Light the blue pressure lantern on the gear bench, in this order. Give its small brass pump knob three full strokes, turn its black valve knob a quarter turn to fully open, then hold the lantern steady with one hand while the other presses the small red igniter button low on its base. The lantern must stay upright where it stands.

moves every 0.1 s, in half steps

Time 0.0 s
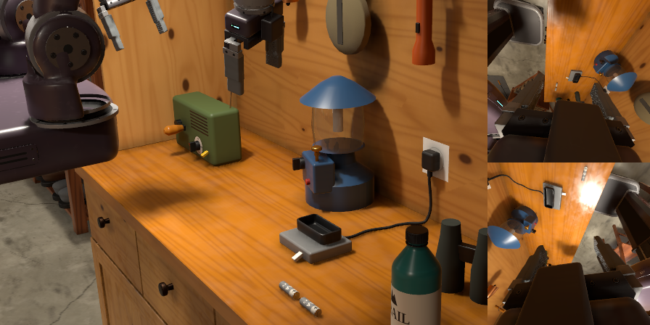C518 R501568566495594533437523426094e458465531 L444563651532594488583479552094e396462616

R499498498 L499498498
L500516496505506506500
L502544495514516516500
L509568496521528521500
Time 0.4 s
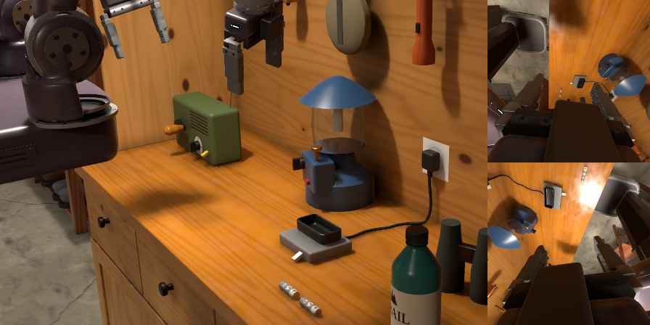C518 R501568566495594533437523426094e458465531 L444570650523597492588483544094e399463618

L521580497528536522500
L540578497532540516500
L564568495529542504500
L580556487523540493500
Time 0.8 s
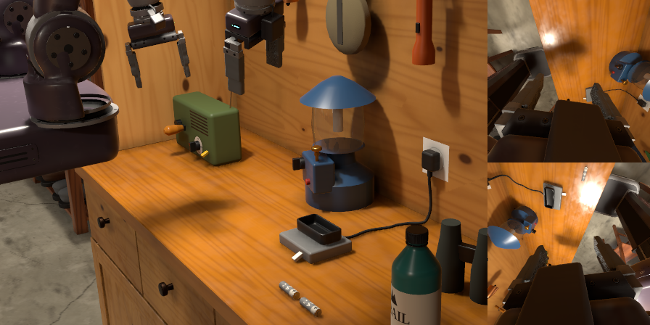C518 R501568566495594533437523426094e458465531 L455587650513599508598486512094e416469625

L589546478519536484500
L597532477515530475500
L603522481514524469496
L605518475515524466500
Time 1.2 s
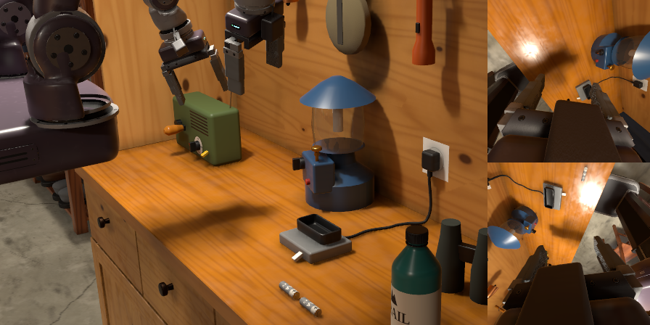C518 R501568566495594533437523426094e457465531 L477595646533593515594469488090e429477625

L603520465515526471492
L595526462516528477500
L589528468519526480490
L573534477524524489500
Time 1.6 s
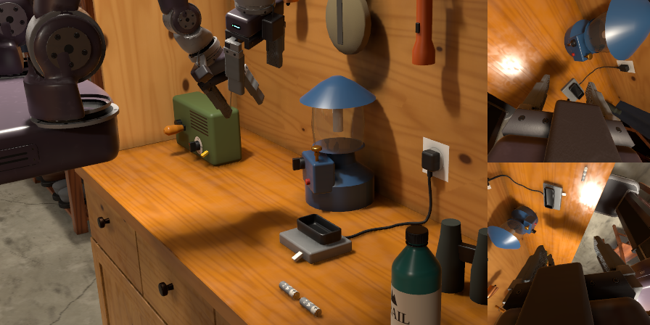C518 R501568566495594533437523426094e457465531 L496600639548586518585459467072e442486621

L552544489529520502487
L542552496536518510500
L544556495541516512490
L554558493543516513500
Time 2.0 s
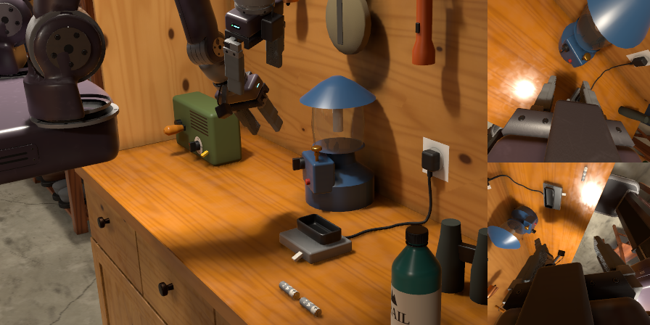C518 R501568566495594533437523426094e457465531 L509614637546582535580478445049e455499615

L564558490545516512500
L558550488541514507500
L546534490530510504500
L526516494518504500500
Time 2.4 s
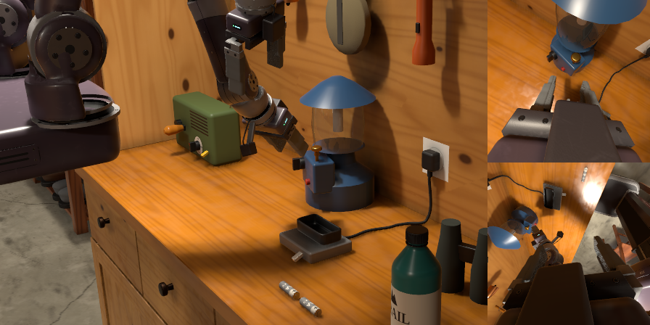C518 R501568565495594533437523426094e457465531 L521624635545573551576499435049e465517605

hold
R495498503 L501498502502500499500
hold
L498498501
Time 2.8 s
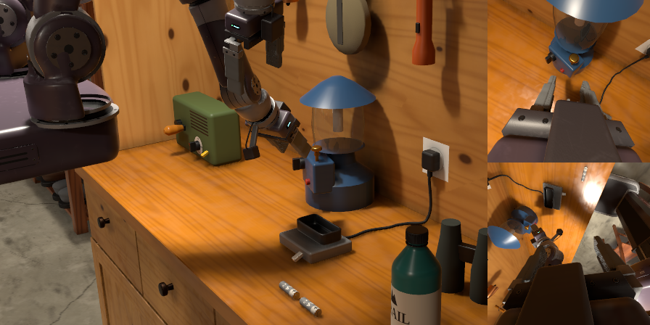C518 R501568566495594533437523426094e457465531 L522624635545572553576500435049e466519604

hold
L510502511
L531510528
L540514539
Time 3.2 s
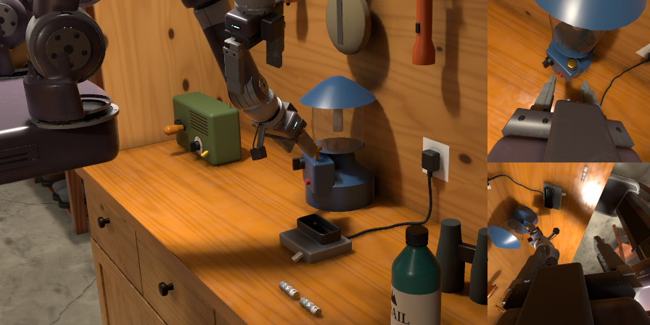C518 R501568565495594533437523426094e457465531 L526625638545572553576500435049e467522606

L542518542
L536516540
L529516535
L517510523
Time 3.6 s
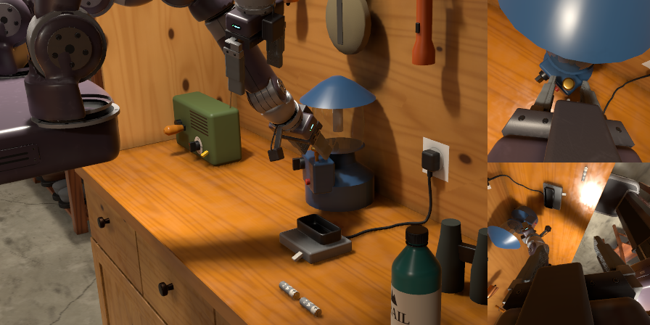C518 R501568566495594533437523426094e457465531 L534630647545572553576500435049e468530612

L506502508
hold
L498498501500500500460
L498498501500500500460
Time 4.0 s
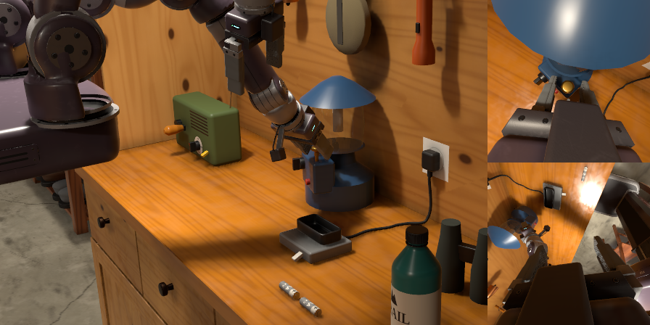C518 R501568566495594533437523426094e457465531 L535630647545572553576500435047e468531613

L498498501500500500460
L498498501500500500477
hold
L498484501
L498462501
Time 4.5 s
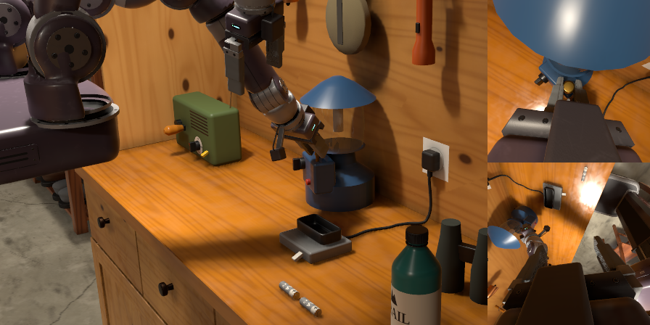C518 R501568566495594533437523426094e457465531 L535629647545572553576500435022e468530613

L497444499
L497440499
L498454501
L498472501
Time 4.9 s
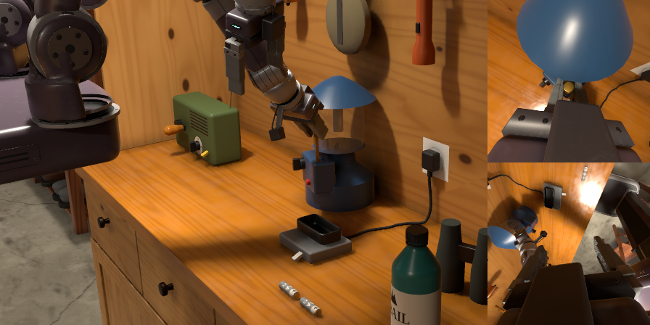C518 R501568566495594533437523426094e457465531 L535618647545572553576501435022e467521612

L498486501
hold
L498508501
L498532501
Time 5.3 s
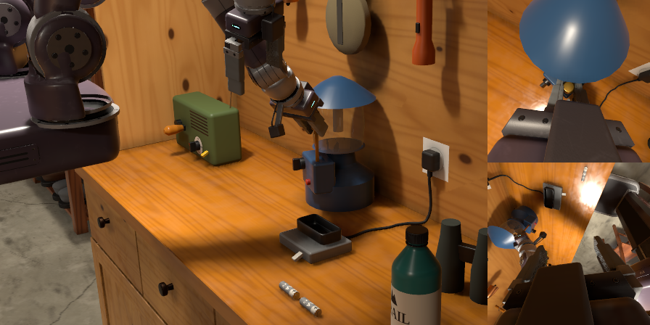C518 R501568566495594533437523426094e457465531 L535618647545572553576501435022e466520612

L498552501
L498560501
L498548501
L496526502
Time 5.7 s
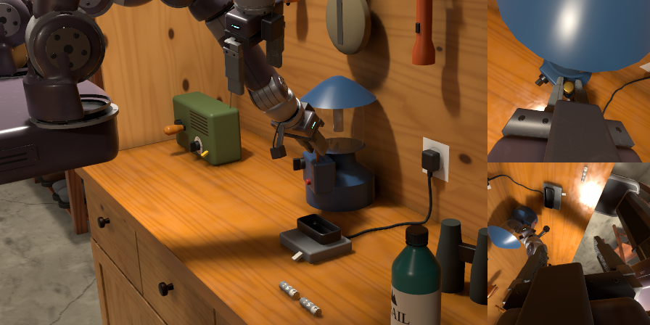C518 R501568566495594533437523426094e458465531 L535629647545572553576500435022e468531613

L496510502
hold
L496488502
L496462502
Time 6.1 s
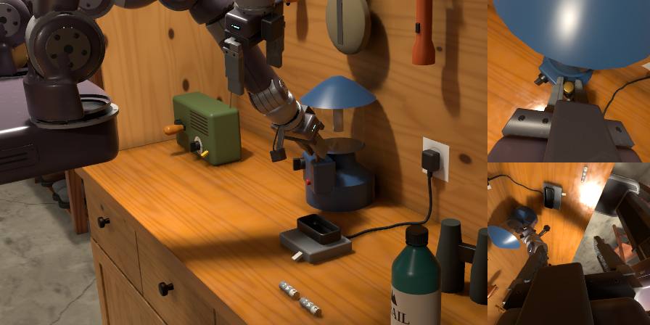C518 R501568566495594533437523426094e457465531 L535630647545572553576500435022e468531613

L496440502
L496438502
L498452501
L498470501
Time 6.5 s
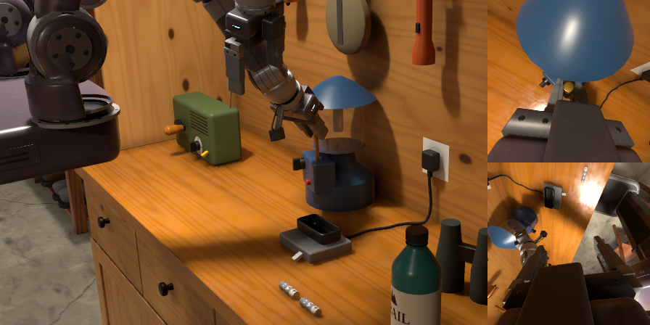C518 R501568566495594533437523426094e457465531 L535618647545572552576501435022e467521612

L498484501
hold
L498508501
L498532501
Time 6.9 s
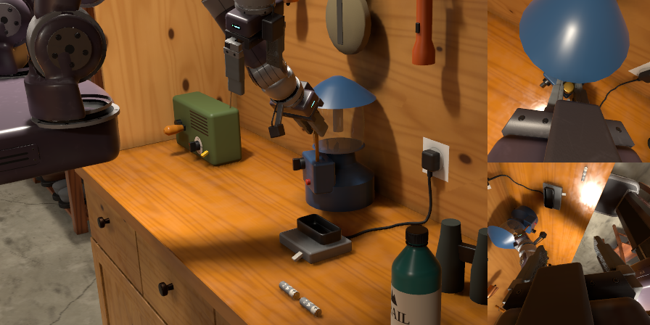C518 R501568566495594533437523426094e457465531 L535618647545572553576501435022e466520612

L498554501
L498558501
L498546501
L496526502
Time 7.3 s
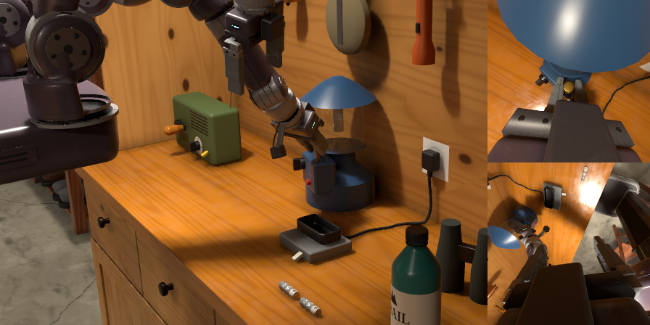C518 R501568566495594533437523426094e458465531 L535629647545572553576500435022e468531612

L496510502
hold
L496488502
L496462502
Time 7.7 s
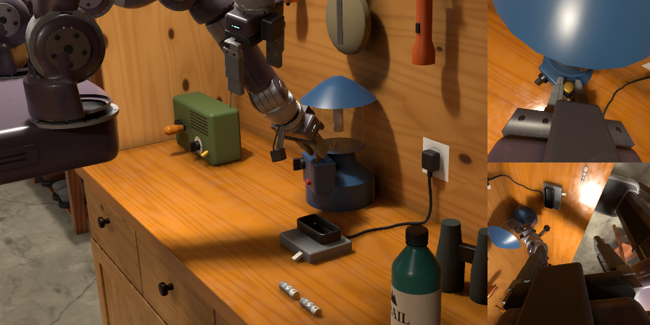C518 R501568566495594533437523426094e457465531 L535629647545572553576500435022e468531613

L496442502
L496438502
L496452502
L498470501
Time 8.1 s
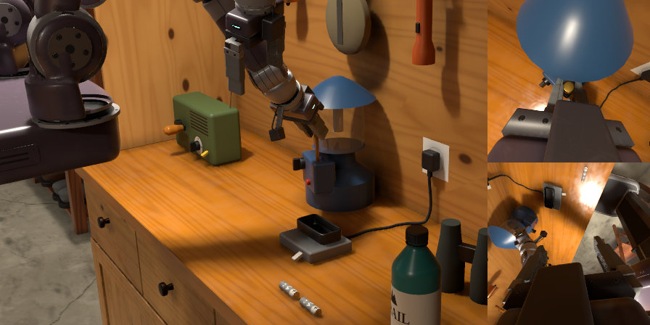C518 R501568566495594533437523426094e457465531 L535618647545572552576501435022e466521612

L498484501
hold
L498508501
L498532501
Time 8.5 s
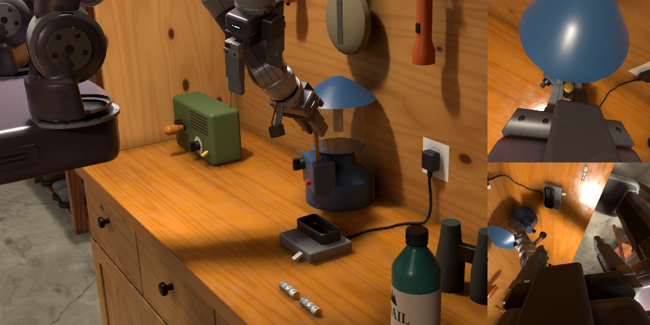C518 R501568566495594533437523426094e457465531 L535617647545572553576501435022e466520612

L498552501
L498558501
L496548502
L496528502
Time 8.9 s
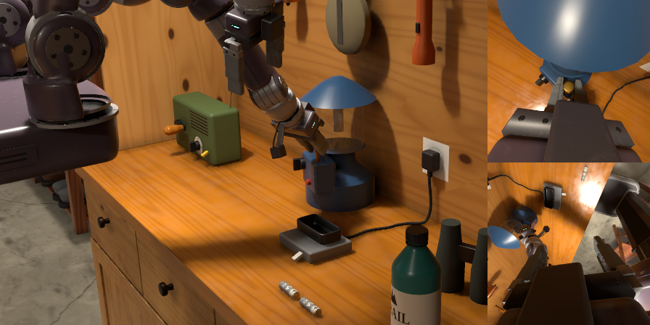C518 R501568566495594533437523426094e458465531 L535629647545572553576500435022e468531612

L496510502
R496498500
L496494502
L496480502
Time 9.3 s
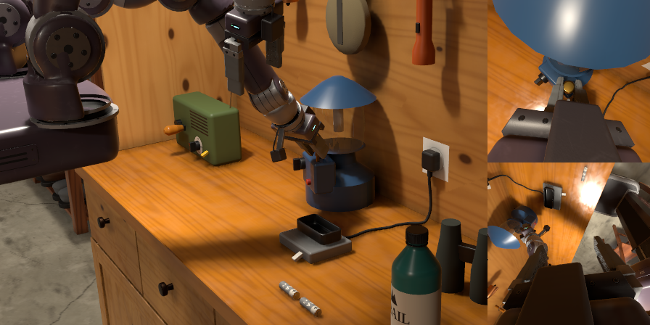C518 R501568565495594533437523426094e457465531 L535630647545572553576500435022e468531613

L496468502
L496470502
L496490502
L496512502
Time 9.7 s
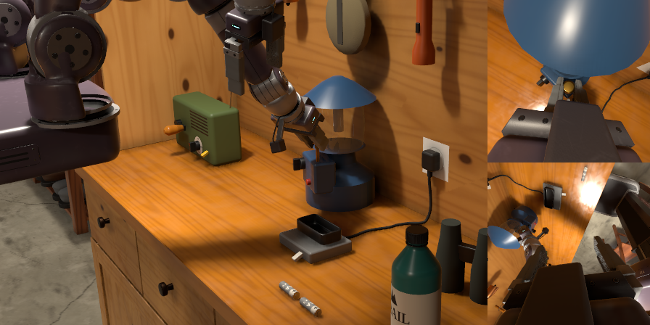C518 R501568565495594533437523426094e457465531 L535625647545572553576500435022e468527613

L496524502
L496526502
L496516502
L496506502
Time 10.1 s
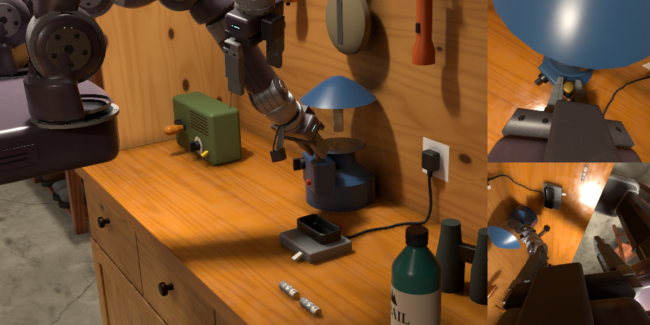C518 R501568565495594533437523426094e457465531 L535630647545572553576500435022e468531613

hold
hold
L496504502500500500526
hold
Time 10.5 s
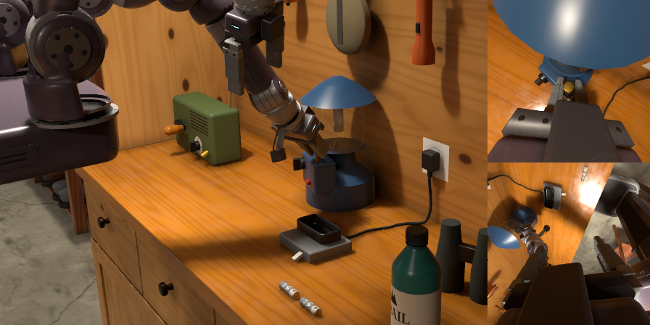C518 R501568565495594533437523426094e457465531 L535630647545572553576500435022e468532613

hold
hold
hold
L484488485
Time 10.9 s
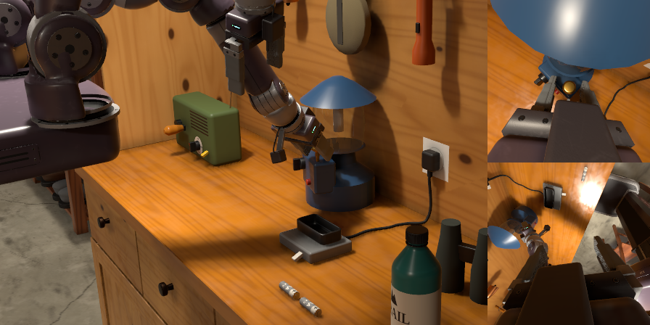C518 R501568566495594533437523426094e457465531 L535631648545572553576500435048e468532613

L467476467
L456480472504508494497
L453494493510522484500
Re503502501 L457512516513534476497e496514530
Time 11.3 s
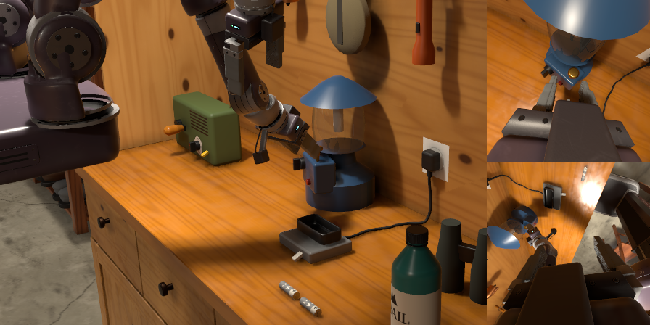C518 R501568565495594533437523426094e457465531 L527627643553567552570499429045e466526610

L466528531515540471494
L469536539516542468500
L468536539515544466497
L469532537516542468500
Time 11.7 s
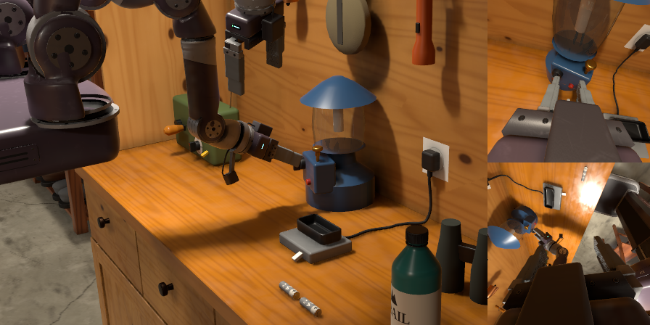C518 R501568566495594533437523426094e457465531 L520635651580546538545496411036e464539626

L467528533515540471500
L469522528512532474500
L476516520509522481500
L486510513506514489500
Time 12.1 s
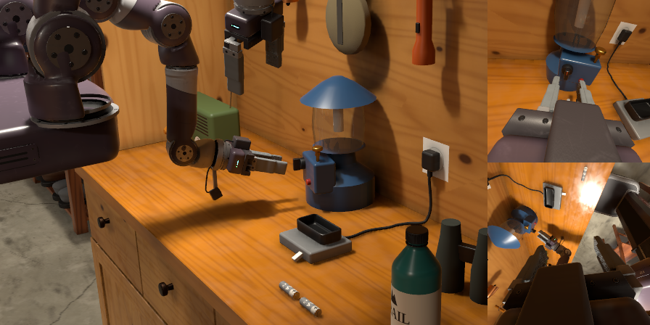C518 R501568566495594533437523426094e457465531 L514640656594528521522499402036e456555642

hold
hold
L497498499
hold
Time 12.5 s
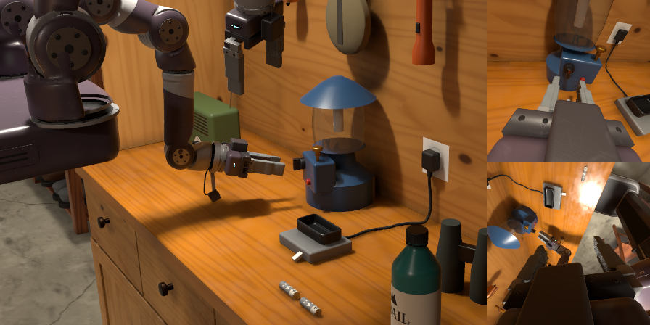C518 R501568566495594533437523426094e457465531 L513641657595526518519500402036e454557644

hold
hold
L497496499
hold
L497498499
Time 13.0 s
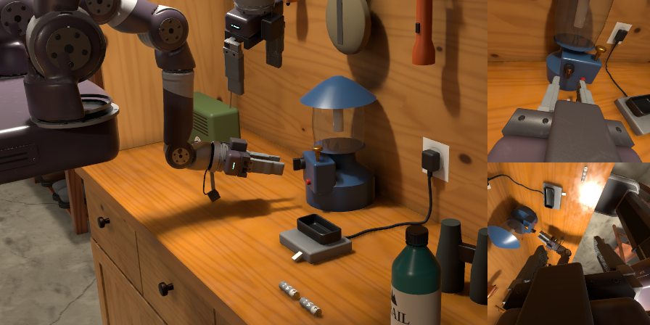C518 R501568566495594533437523426094e457465531 L513640657595526518519500402036e454556644

hold
L503498501
L520500504500498500500
L535500508500496500500
L539498508
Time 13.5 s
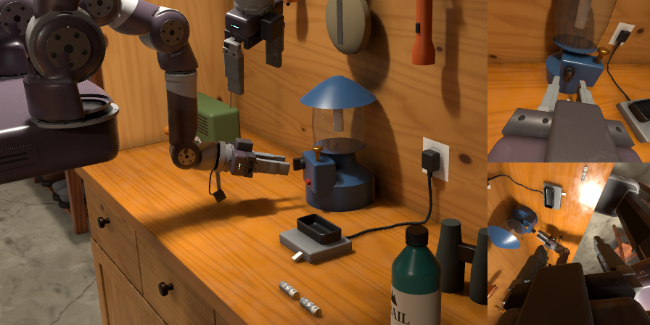C518 R501568566495594533437523426094e457465531 L517641658595526520521500402036e455557643

L534498506
L517498503
hold
hold
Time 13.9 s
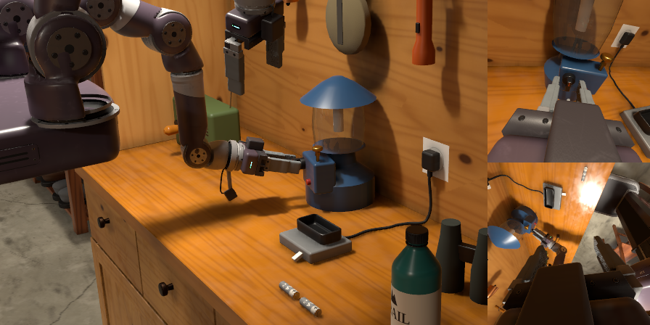C518 R501568566495594533437523426094e457465531 L522641659594526520521500402036e456558642

L497498499502500499464
hold
hold
hold
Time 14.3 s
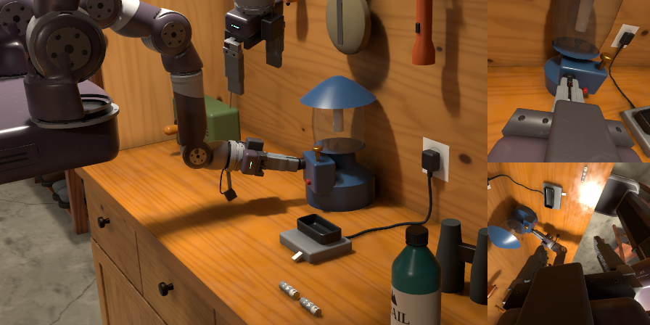C518 R501568566495594533437523426094e457465531 L522641659595526520521500402009e456558641

R501498502499498498500 L498498501503500501500
R510498511497494493500 L498498501518500505500
R521500521496490486500 L498498501532500507500
R531502534493486479500 L500498500539500508500
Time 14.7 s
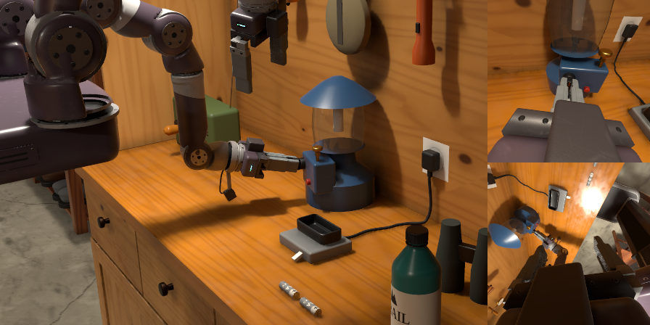C518 R504568568499595531441524423094e458465532 L522641659594525523521512403009e457558640

R538502544491482476500 L499498498539500508500
R542502549490480474500 L499498498539500508500
R543504550490480474500 L499498498539500508500
R544506552490480474500 L499498498539500508500
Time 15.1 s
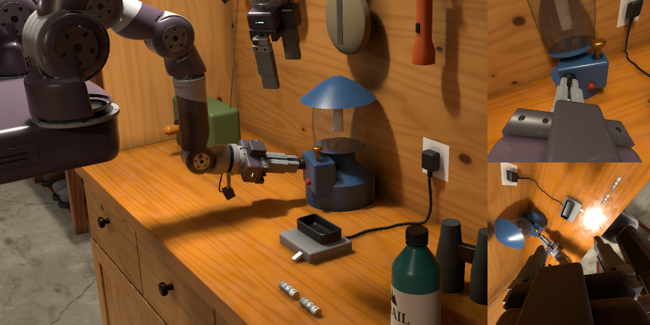C518 R515570580514596523461527412094e461467539 L522641659592523532519543412009e458559637

R543508555489480472500 L499498498539500508500
R541510556491480471500 L500498500539500508500
R541512556489482472500 L500498500539502508500
R541516556489482472500 L500498500541502507500
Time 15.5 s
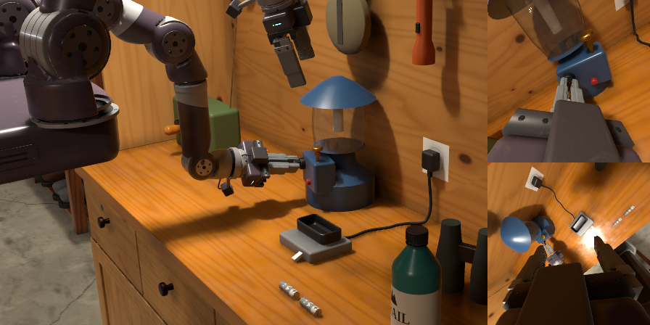C518 R524573593531593518480525405094e466472548 L522641659591519538516568428009e459561633

R540516558489482472495 L499498498541500507500
R539516561489482472500 L499498498539500508500
R539516561488482470484 L499498498539500508500
R539514566493482470500 L499498498538500506500
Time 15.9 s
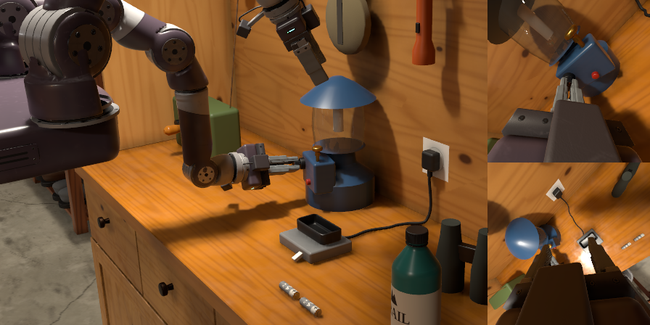C518 R533577607547587516498519402073e470479559 L522641659589513543511586451009e459564630

R536512572497482470478 L499498498538502506500
R533510575499480470500 L499498498539502508500
R528508580501478469480 L499498498539502508500
R524506584504478471500 L499500498540502506500
